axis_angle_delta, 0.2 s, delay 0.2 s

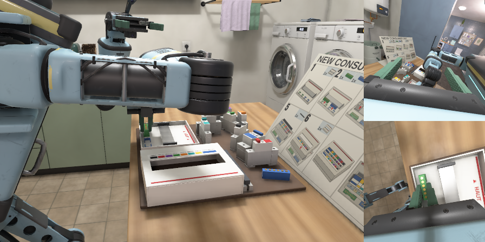R 371 50 35, 5 35 -93, 98 -20 -2, 13. L 401 131 342, 25 -97 -7, -96 -25 7, 110. Base. Camera 182 -755 344, 34 88 -33, 93 -36 -1

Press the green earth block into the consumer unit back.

right position: -0.2 0.0 -1.1; rotation: -0.23 -0.97 0.11 1.2; gripper: 0.7
left position: 0.0 0.0 0.0
base: 0.0 0.0 0.0
